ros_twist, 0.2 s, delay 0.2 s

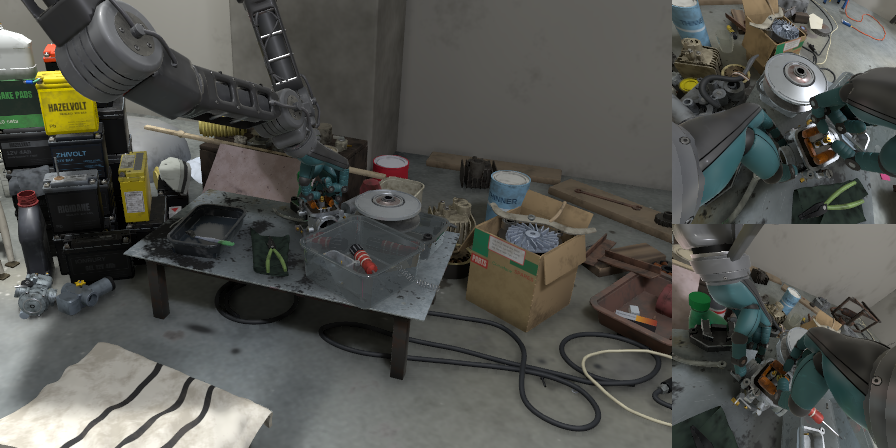R 491 11 99, 0 0 -100, 87 49 0, 4, tips 18 33 107, 18 61 108, 6 43 74, -10 41 66. L 478 63 59, -28 -70 -66, -89 -8 46, 18, tips 16 -23 125, 16 -68 125, 6 -44 69, -10 -41 61. Base. Camera 459 -1126 639, 4 89 -46, 100 -4 2

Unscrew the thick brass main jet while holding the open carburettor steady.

right_twist: {linear: {x: -0.008, y: -0.005, z: 0.005}, angular: {x: -0.01, y: -0.01, z: -1.63}}
right_gripper: {position: 0.004}
right_thumb: {thumb_x: 0.000, thumb_y: 0.000, thumb_z: 0.000}
right_index: {index_x: 0.000, index_y: 0.000, index_z: 0.000}
right_middle: {middle_x: 0.000, middle_y: 0.000, middle_z: 0.000}
right_ring: {ring_x: 0.000, ring_y: 0.000, ring_z: 0.000}
left_twist: {linear: {x: 0.000, y: 0.000, z: 0.000}, angular: {x: 0.00, y: 0.00, z: 0.00}}
left_gripper: {position: 0.003}
left_thumb: {thumb_x: 0.000, thumb_y: 0.000, thumb_z: 0.000}
left_index: {index_x: 0.000, index_y: 0.000, index_z: 0.000}
left_middle: {middle_x: 0.000, middle_y: 0.000, middle_z: 0.000}
left_ring: {ring_x: 0.000, ring_y: 0.000, ring_z: 0.000}
cmd_vel: {linear: {x: 0.000, y: 0.000}, angular: {z: 0.00}}
